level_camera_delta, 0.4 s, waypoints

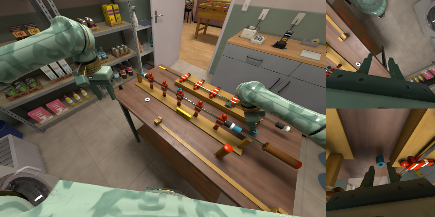R 435 460 276, 49 85 -20, 38 0 93, 35. L -232 310 322, 0 100 -1, -100 0 4, 45. Base. Head 7 50. Camera 522, 0 77 64, 100 0 0

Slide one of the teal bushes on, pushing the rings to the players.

R526544488499501500500 L500500500500500500501 B500500500 E501500
